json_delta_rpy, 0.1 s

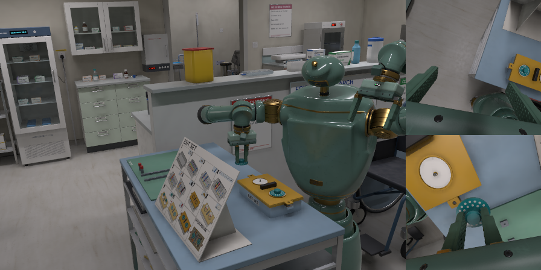R 394 -238 144, -5 -6 -100, 75 -67 1, 24. L 477 262 389, 41 -17 -90, -38 -93 1, 110. Base. Camera 1574 505 679, -75 -60 -29, -61 79 -5

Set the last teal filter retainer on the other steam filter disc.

{"right": {"position": {"x": -0.4, "y": 18.2, "z": -7.3}, "rotation": {"roll": 0.0, "pitch": 0.0, "yaw": 5.8}, "grip": 0.15}}
